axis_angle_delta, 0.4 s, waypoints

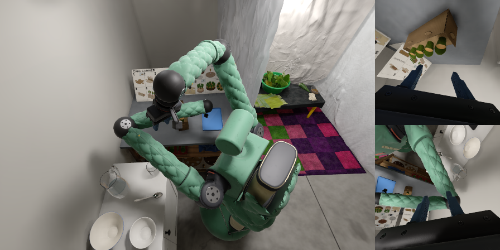R 295 245 1462, 33 8 -94, 14 98 14, 42. L 532 -148 1043, 78 6 -63, -8 100 0, 70. Base. Camera -64 474 1952, 44 -45 -78, -78 -62 -8

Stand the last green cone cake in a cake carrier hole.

done
